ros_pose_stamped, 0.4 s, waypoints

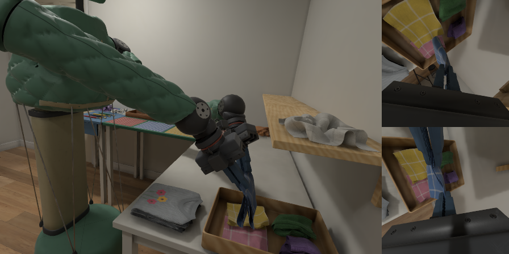R 927 -380 963, 64 16 -76, 77 -6 64, 3. L 928 -295 965, 36 -59 -73, 66 -39 64, 8. Base. Camera 931 -849 1213, -29 92 -25, 94 32 8
right_pose: {position: {x: 0.9273, y: -0.3799, z: 0.9629}, orientation: {x: 0.662, y: 0.663, z: 0.301, w: 0.179}}
right_gripper: {position: 0.0031}
left_pose: {position: {x: 0.9278, y: -0.2950, z: 0.9651}, orientation: {x: 0.834, y: 0.409, z: 0.032, w: 0.368}}
left_gripper: {position: 0.0077}
base: {forward: 0.0000, left: 0.0000, turn_left: 0.000}

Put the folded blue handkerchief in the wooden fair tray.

right_pose: {position: {x: 1.0021, y: -0.3863, z: 0.9055}, orientation: {x: 0.636, y: 0.654, z: 0.341, w: 0.226}}
right_gripper: {position: 0.0002}
left_pose: {position: {x: 1.0005, y: -0.3028, z: 0.9111}, orientation: {x: 0.811, y: 0.402, z: 0.081, w: 0.416}}
left_gripper: {position: 0.0061}
